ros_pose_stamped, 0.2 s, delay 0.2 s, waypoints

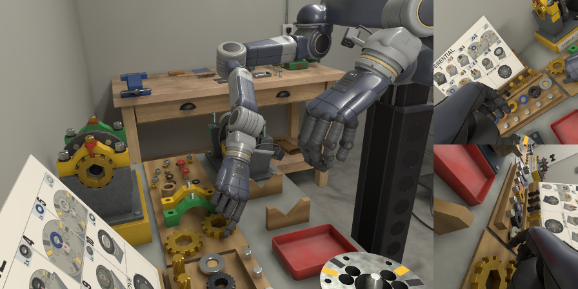R 535 203 37, 42 -6 -90, 19 98 3, 55, tips 15 -1 125, 15 94 126, 6 44 74, -10 40 66, -21 39 60. L 419 411 269, 0 0 -100, -100 0 0, 34, tips 15 -22 124, 21 -71 125, 4 -71 125, -13 -72 122, -28 -74 109. Base. Camera 720 835 505, -25 -89 -39, -96 29 -5
right_pose: {position: {x: 0.5352, y: 0.2025, z: 0.0374}, orientation: {x: 0.095, y: 0.971, z: -0.008, w: 0.219}}
right_gripper: {position: 0.0551}
right_thumb: {thumb_x: 0.0152, thumb_y: -0.0011, thumb_z: 0.1246}
right_index: {index_x: 0.0154, index_y: 0.0941, index_z: 0.1255}
right_middle: {middle_x: 0.0061, middle_y: 0.0441, middle_z: 0.0737}
right_ring: {ring_x: -0.0098, ring_y: 0.0400, ring_z: 0.0662}
right_little: {little_x: -0.0214, little_y: 0.0393, little_z: 0.0595}
left_pose: {position: {x: 0.4190, y: 0.4106, z: 0.2689}, orientation: {x: 0.707, y: -0.707, z: -0.002, w: 0.000}}
left_gripper: {position: 0.0338}
left_thumb: {thumb_x: 0.0149, thumb_y: -0.0224, thumb_z: 0.1245}
left_index: {index_x: 0.0207, index_y: -0.0712, index_z: 0.1250}
left_middle: {middle_x: 0.0042, middle_y: -0.0710, middle_z: 0.1252}
left_ring: {ring_x: -0.0128, ring_y: -0.0719, ring_z: 0.1217}
left_little: {little_x: -0.0280, little_y: -0.0740, little_z: 0.1093}
base: {forward: 0.0000, left: 0.0000, turn_left: 0.000}

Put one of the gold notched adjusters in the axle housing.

right_pose: {position: {x: 0.5265, y: 0.1958, z: 0.0359}, orientation: {x: 0.082, y: 0.973, z: -0.008, w: 0.215}}
right_gripper: {position: 0.0557}
right_thumb: {thumb_x: 0.0153, thumb_y: -0.0010, thumb_z: 0.1247}
right_index: {index_x: 0.0154, index_y: 0.0943, index_z: 0.1255}
right_middle: {middle_x: 0.0061, middle_y: 0.0440, middle_z: 0.0733}
right_ring: {ring_x: -0.0098, ring_y: 0.0399, ring_z: 0.0662}
right_little: {little_x: -0.0209, little_y: 0.0391, little_z: 0.0589}
left_pose: {position: {x: 0.4187, y: 0.4106, z: 0.2689}, orientation: {x: 0.707, y: -0.707, z: -0.002, w: 0.000}}
left_gripper: {position: 0.0335}
left_thumb: {thumb_x: 0.0146, thumb_y: -0.0224, thumb_z: 0.1245}
left_index: {index_x: 0.0206, index_y: -0.0713, index_z: 0.1250}
left_middle: {middle_x: 0.0043, middle_y: -0.0711, middle_z: 0.1251}
left_ring: {ring_x: -0.0128, ring_y: -0.0720, ring_z: 0.1217}
left_little: {little_x: -0.0280, little_y: -0.0737, little_z: 0.1093}
base: {forward: 0.0002, left: 0.0000, turn_left: 0.000}
